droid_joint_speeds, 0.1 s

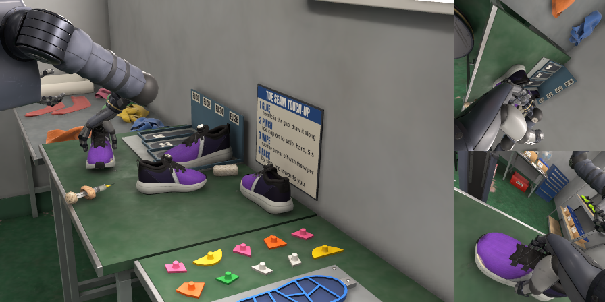R joints 59 5 -82 61 97 -76 -88, 449 71 914, 0 0 -100, -73 69 0, 80, tips 15 -1 124, 21 94 125, 4 94 125, -13 95 121, -28 96 107. L joints -26 50 13 116 -65 44 -66, 449 272 1103, 61 -72 33, -15 31 94, 73, tips 15 -3 124, 21 -91 125, 4 -91 125, -12 -91 121, -27 -89 109. Torso joints 845. Base. Camera -666 -1238 1504, 77 54 -34, 57 -82 0

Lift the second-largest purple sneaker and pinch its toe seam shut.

[0.00, 0.00, 0.00, 0.00, 0.00, 0.00, 0.00, 0.17, 0.000, 0.000, 0.000, 0.000, 0.000, 0.000, 0.000, 0.000, 0.000, 0.000, 0.000, 0.000, 0.000, 0.000, 0.000, 0.00, 0.00, 0.00, 0.00, 0.00, 0.00, 0.00, 0.24, 0.000, 0.000, 0.000, 0.000, 0.000, 0.000, 0.000, 0.000, 0.000, 0.000, 0.000, 0.000, 0.000, 0.000, 0.000, 0.000, 0.000, 0.000, 0.00]
